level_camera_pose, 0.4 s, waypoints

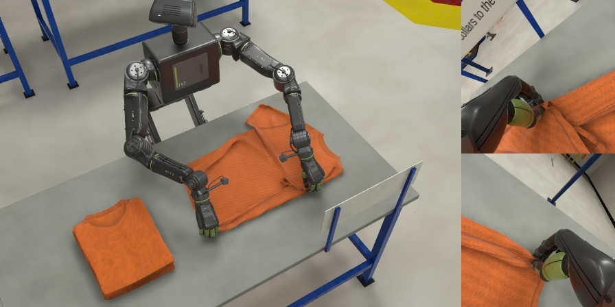R -90 1706 1042, 1 100 0, 35 0 -94, 0, tips 16 44 122, 21 57 126, 4 56 125, -12 51 122, -28 54 109. L 294 1695 1235, -4 100 6, -57 -7 82, 0, tips 16 -43 122, 22 -58 125, 3 -56 124, -13 -52 122, -28 -54 109. Base. Camera 1721, -1 77 64, 100 1 0
R478927511501600500535500406000t500500500i500500500m500500500r500500500l500500500 L573924559496600506443493582000t500500500i500500500m500500500r500500500l500500500 B500500500

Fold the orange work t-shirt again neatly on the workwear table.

R477924511501600498536497407000t501516493i499487495m500495498 L574920559496600504443494582000t502485493i499512495m500504498r500499500l500499500
